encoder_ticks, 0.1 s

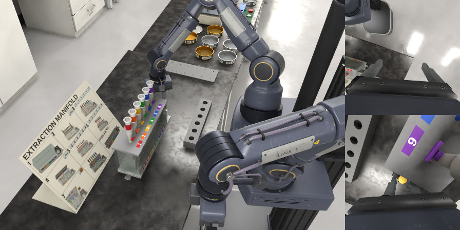R joints 24 46 21 100 -53 46 99, 476 -259 110, 0 -1 -100, 93 38 0, 33. L joints -9 -12 -32 95 -25 87 -23, 281 449 432, 0 0 -100, 0 100 0, 110. Torso joints 573. Base. Camera 334 807 1115, 5 -70 -71, -100 -8 0
2319,2572,2285,3183,1450,2573,3178,33,1944,1917,1681,3127,1768,3038,1782,110,573,0,0,2048

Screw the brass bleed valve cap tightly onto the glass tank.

2339,2556,2318,3186,1447,2599,3034,33,1944,1917,1681,3126,1768,3038,1782,110,573,0,0,2048
